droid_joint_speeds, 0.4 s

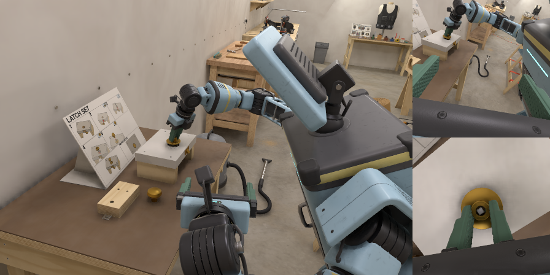R joints 106 70 -75 99 70 -88 -118, 544 -475 144, 29 -19 -94, -56 -83 0, 23. L joints 59 37 13 124 -53 86 -20, 358 211 365, -3 -99 -12, -100 3 3, 110. Torso joints 423. Camera 370 772 724, 3 -91 -41, -99 -7 7

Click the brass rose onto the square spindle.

[-0.05, 0.00, -0.01, 0.00, -0.02, 0.05, 0.01, 1.00, 0.00, 0.00, 0.00, 0.00, 0.00, 0.00, 0.00, 0.00, 0.000]
